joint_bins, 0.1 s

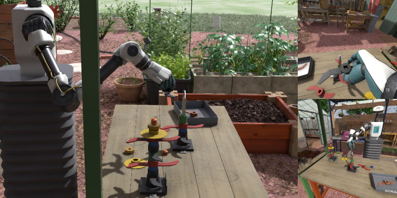R joints 20 38 114 31 -84 62, 531 -366 269, 31 40 -87, 79 -61 0, 18, tips 15 24 124, 15 70 125, 7 45 63, -10 42 57, -22 42 51. Torso joints 448. Base. Camera 194 -2081 788, 15 94 -31, 99 -15 1

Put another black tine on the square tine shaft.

142 117 112 121 127 117 9 128 128 128 128 128 128 128 128 128 128 128 128 128 128 128 128 128 128 128
